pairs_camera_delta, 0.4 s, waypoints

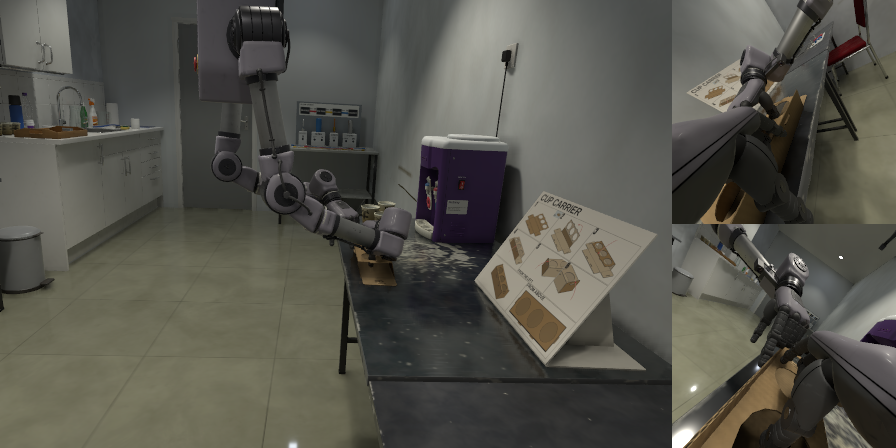R 90 79 1335, -17 76 62, -17 -65 74, 63, tips 11 -9 122, 25 95 127, 5 44 74, -11 40 66, -27 38 59. L 23 61 1382, 8 99 7, -61 -1 79, 70, tips 15 12 123, 25 -101 126, 5 -44 74, -11 -40 66, -27 -37 60. Base. Camera 1192, 5 -97 -25

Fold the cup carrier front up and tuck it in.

R: position x=-7 y=+10 z=+4 rotation rx=+2.2 ry=+0.0 rz=+1.4 grip=+4 thumb thumb_x=+11 thumb_y=+0 thumb_z=+0 index index_x=+1 index_y=+8 index_z=-2 middle middle_x=+0 middle_y=-1 middle_z=+0 ring ring_x=+0 ring_y=+0 ring_z=+0 little little_x=+0 little_y=+0 little_z=+0 | L: position x=+5 y=-1 z=-1 rotation rx=+0.0 ry=-1.1 rz=-0.4 grip=+6 thumb thumb_x=-1 thumb_y=+0 thumb_z=+0 index index_x=+2 index_y=-17 index_z=-8 middle middle_x=+0 middle_y=+0 middle_z=-1 ring ring_x=+0 ring_y=+0 ring_z=+0 little little_x=+0 little_y=+0 little_z=+0 | base forward=+0 left=+0 turn_left=+0.0
